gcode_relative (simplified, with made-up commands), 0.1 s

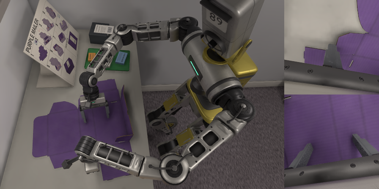R 525 -28 18, 1 44 -90, 100 -1 0, 100. L 567 188 34, 1 1 -100, -3 -100 -1, 0. Base. Camera 495 419 892, -21 -50 -84, -96 27 8

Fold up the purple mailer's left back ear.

T1 G91 G1 X0.0 Y0.0 Z0.0 A0.0 B0.0 C0.0 S100.1
T2 G91 G1 X-0.1 Y-5.6 Z8.2
